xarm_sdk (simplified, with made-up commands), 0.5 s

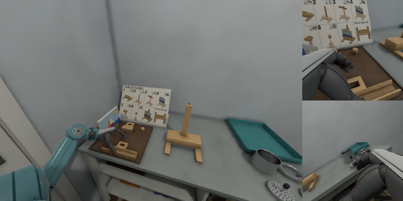R 412 -289 84, 34 90 -27, 94 -32 9, 96, tips 15 -12 123, 21 106 124, 4 106 125. L 400 449 69, 24 -59 -77, -93 -37 0, 84, tips 15 3 124, 21 -96 126, 4 -96 125. Base. Head 38 26. Camera 187 56 535, 71 55 -44, 61 -79 0
right.set_servo_cartesian([412.0, -288.9, 84.1, 161.3, -73.4, 89.0])
right.set_gripper_position(850)
right.move_thumb(15.0, -12.0, 123.1)
right.move_index(21.2, 105.6, 124.3)
right.move_middle(4.0, 106.3, 125.3)
left.set_servo_cartesian([399.7, 448.9, 68.5, -179.6, -39.9, -68.5])
left.set_gripper_position(743)
left.move_thumb(14.9, 3.2, 124.3)
left.move_index(21.3, -95.7, 125.8)
left.move_middle(3.6, -95.7, 125.3)
base.move(0.0, 0.0, 0.0)
head.move(37.9, 26.1)

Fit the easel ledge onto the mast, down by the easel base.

right.set_servo_cartesian([412.1, -288.9, 84.1, 161.3, -73.3, 89.0])
left.set_servo_cartesian([399.6, 448.8, 57.2, -179.9, -39.9, -68.5])
left.set_gripper_position(738)
left.move_thumb(15.2, 2.3, 124.2)
left.move_index(21.2, -95.1, 125.7)
left.move_middle(3.7, -95.9, 125.3)
base.move(0.1, -0.1, 0.0)
head.move(37.8, 26.2)
